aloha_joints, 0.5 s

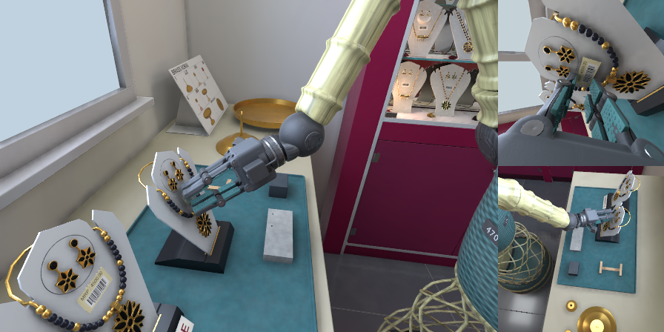R joints 150 0 21 124 -13 38 98, 759 53 158, 78 48 -39, -45 0 -89, 25. Torso joints 494. Base. Camera 624 441 457, 9 -86 -50, -99 -13 4
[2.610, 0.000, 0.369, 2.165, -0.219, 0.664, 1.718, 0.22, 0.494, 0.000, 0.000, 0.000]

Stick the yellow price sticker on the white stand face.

[2.589, 0.000, 0.363, 2.151, -0.225, 0.678, 1.711, 0.20, 0.494, 0.000, 0.000, 0.000]
